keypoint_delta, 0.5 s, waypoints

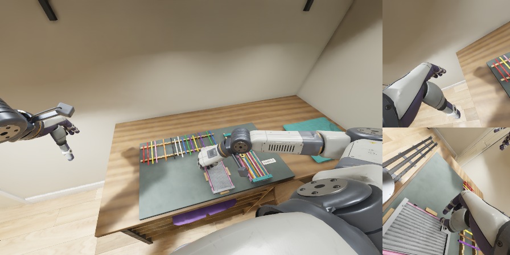R 66 571 309, -3 99 16, -99 -1 -15, 2, tips 15 35 124, 16 60 126, 6 44 72, -10 40 64, -22 39 58. L -391 360 284, 0 100 0, 42 0 -91, 96, tips 15 12 123, 21 -106 124, 4 -106 125, -13 -107 122, -28 -104 102. Base. Camera 1429, 0 71 70, 100 0 0

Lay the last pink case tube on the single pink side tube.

R335486597510503475501504473t500501500i500499499m500500501r500500502l501500501 L500500500 B500500500
